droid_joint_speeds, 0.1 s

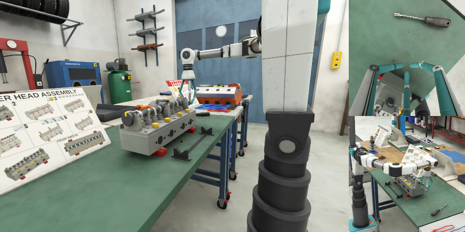R joints 98 71 -98 85 -88 88 8, 528 -445 911, -1 1 -100, -99 -10 1, 21, tips 0 -17 200, 14 9 199, -15 9 200. Torso joints 324. Base. Camera 21 511 1083, 53 -82 -23, -84 -54 -4

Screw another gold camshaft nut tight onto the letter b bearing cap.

[-0.37, -0.13, -0.07, -0.19, -0.08, -0.36, -0.14, 0.88, 0.000, 0.000, 0.000, 0.000, 0.000, 0.000, 0.000, 0.000, 0.000, -0.002, 0.000, 0.000, 0.00]
